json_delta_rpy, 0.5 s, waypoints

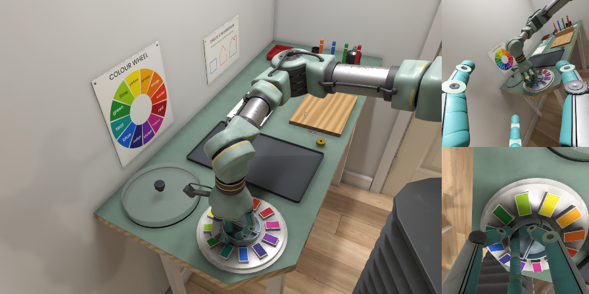R 486 -189 833, 2 8 -100, -70 -71 -7, 16, tips 0 -16 147, 14 8 146, -14 8 147. L 425 107 1051, 23 -97 -7, -97 -22 -4, 142, tips 0 82 147, 71 -41 147, -71 -41 147. Base. Camera 476 229 1460, 4 -75 -66, -100 0 -6

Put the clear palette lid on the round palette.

{"right": {"position": {"x": 16.8, "y": -14.9, "z": 42.1}, "rotation": {"roll": -0.2, "pitch": -1.8, "yaw": -5.3}, "grip": 0.29, "thumb": {"thumb_x": 0.0, "thumb_y": -12.9, "thumb_z": 0.5}, "index": {"index_x": 11.0, "index_y": 6.0, "index_z": 0.0}, "middle": {"middle_x": -11.0, "middle_y": 7.0, "middle_z": 0.0}}, "left": {"position": {"x": -0.1, "y": 0.0, "z": 0.0}, "rotation": {"roll": 0.1, "pitch": 0.1, "yaw": 0.0}}, "base": {"forward": 0.0, "left": 0.1, "turn_left": 0.0}}
